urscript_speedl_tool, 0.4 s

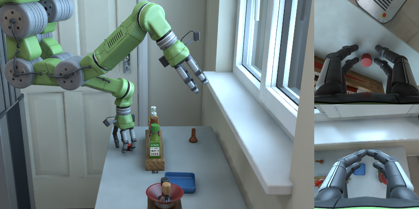R 129 322 1148, 61 79 0, 0 0 -100, 0, tips 18 -6 146, 18 7 145, -18 24 146, -18 -24 146. L -134 699 1506, 0 100 0, -52 0 85, 38, tips 19 27 147, 18 -27 147, -18 -27 147, -18 27 146. Base. Camera 719, 0 32 95, 100 -1 0

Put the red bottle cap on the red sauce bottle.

speedl(in_tool([0.000, 0.000, 0.000, 0.00, 0.00, 0.00]), a=5) # right
rq_move(255) # right
set_thumb([0.000, 0.000, 0.000]) # right
set_index([0.000, 0.000, 0.000]) # right
set_middle([0.000, 0.000, 0.000]) # right
set_ring([0.000, 0.000, 0.000]) # right
speedl(in_tool([0.000, 0.000, 0.000, 0.00, 0.00, 0.00]), a=5) # left
rq_move(224) # left
set_thumb([0.000, -0.014, -0.005]) # left
set_index([0.000, 0.018, -0.006]) # left
set_middle([0.000, 0.016, -0.007]) # left
set_ring([0.000, -0.015, -0.005]) # left
set_base([0.000, 0.000, 0.000])
